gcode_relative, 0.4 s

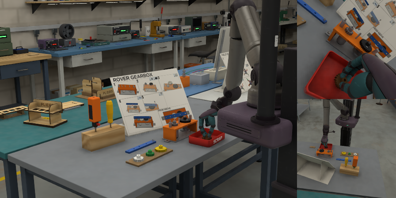R 460 -88 915, 0 0 -100, 97 24 0, 6, tips 16 35 124, 24 56 125, 6 56 126, -10 43 56, -22 42 51. Base. Camera -861 1145 1523, 80 -55 -24, -57 -82 -2

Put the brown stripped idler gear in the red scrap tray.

G91 G1 X-0.4 Y-0.4 Z-0.1 A0.0 B0.0 C0.0 S0.0
M100 (thumb) -0.5 -1.8 0.5
M100 (index) -0.1 1.0 -0.1
